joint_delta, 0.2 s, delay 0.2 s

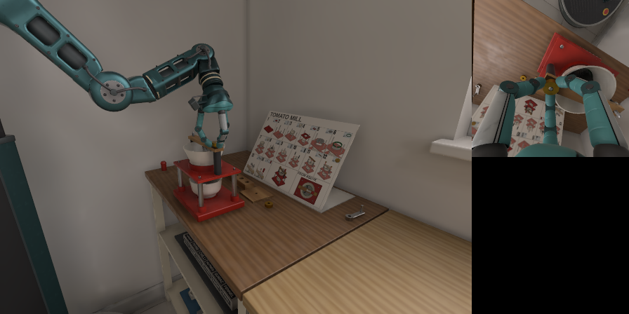R joints -47 33 82 -43 -111 -104, 448 288 233, 0 1 -100, -68 73 0, 20, tips 0 -18 151, 17 10 152, -16 9 151. Torso joints 800. Base. Camera 662 -374 420, -22 92 -32, 97 23 -1

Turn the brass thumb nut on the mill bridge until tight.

R499495512504520463506t500496500i502502500m497502500 B500500500
